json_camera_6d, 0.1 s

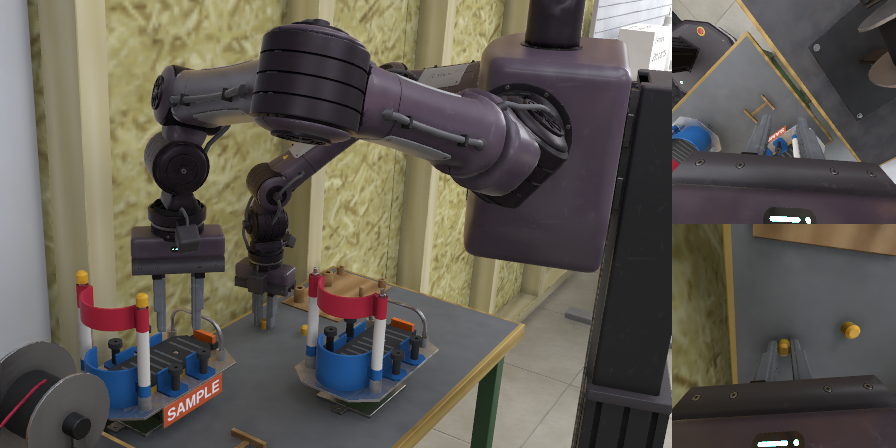R -142 192 1638, -5 94 34, 93 17 -33, 16. L -199 121 1049, -5 94 35, -97 3 -23, 32. Base. Camera 760, 5 -94 -34
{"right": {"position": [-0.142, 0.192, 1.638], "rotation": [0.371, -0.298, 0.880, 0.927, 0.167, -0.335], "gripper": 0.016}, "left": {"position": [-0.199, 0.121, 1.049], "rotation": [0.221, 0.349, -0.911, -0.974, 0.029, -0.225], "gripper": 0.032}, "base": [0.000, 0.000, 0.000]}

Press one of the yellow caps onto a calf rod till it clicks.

{"right": {"position": [-0.139, 0.168, 1.627], "rotation": [0.363, -0.299, 0.882, 0.930, 0.165, -0.327], "gripper": 0.000}, "left": {"position": [-0.199, 0.121, 1.049], "rotation": [0.221, 0.349, -0.911, -0.974, 0.030, -0.225], "gripper": 0.032}, "base": [0.000, 0.000, 0.000]}
